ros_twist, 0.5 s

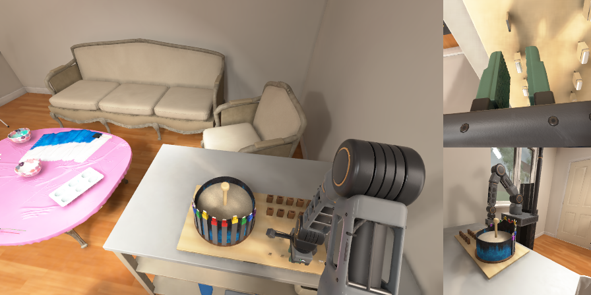R 351 -29 808, 0 0 -100, 100 -1 0, 20. Base. Camera 23 180 1574, 74 12 -66, 16 -99 0

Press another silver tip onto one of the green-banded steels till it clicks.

twist: {linear: {x: 0.000, y: 0.000, z: -0.015}, angular: {x: 0.00, y: 0.00, z: 0.00}}
gripper: {position: 0.000}
cmd_vel: {linear: {x: 0.000, y: 0.000}, angular: {z: 0.000}}
